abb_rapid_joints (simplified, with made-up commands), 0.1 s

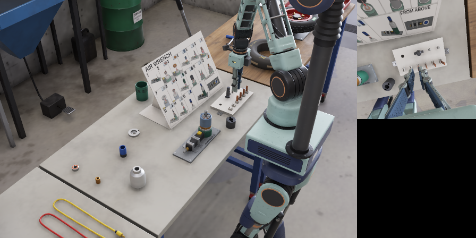R joints 30 34 -12 118 15 29 -54, 357 -269 929, 0 1 -100, 2 -100 -1, 16. Torso joints 446. Base. Camera -330 1188 2029, 44 -64 -63, -83 -56 -1
MoveAbsJ [29.6,34.4,-12.0,118.0,15.0,29.2,-53.8], v10, fine, tool0;
g_MoveTo 16.0;
Set_torso [446.2];
Set_base [0.0,0.0,0.0];

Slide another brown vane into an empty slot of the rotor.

MoveAbsJ [30.2,35.8,-11.6,117.8,15.7,27.5,-53.6], v100, fine, tool0;
